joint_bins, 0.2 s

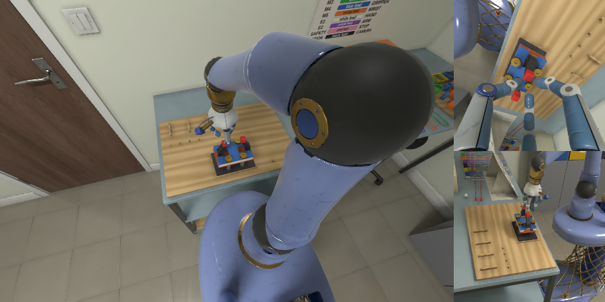R joints -49 -1 -40 125 -5 52 13, 393 35 212, 7 -4 -100, 100 -3 7, 26, tips 0 -21 146, 18 11 147, -18 10 146. Torso joints 518. Base. Head -15 57. Camera 7 133 728, 52 -14 -84, -27 -96 0

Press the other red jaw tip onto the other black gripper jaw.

128 128 128 128 128 128 128 46 128 128 128 128 128 128 128 128 128 128 128 128 128 128 128
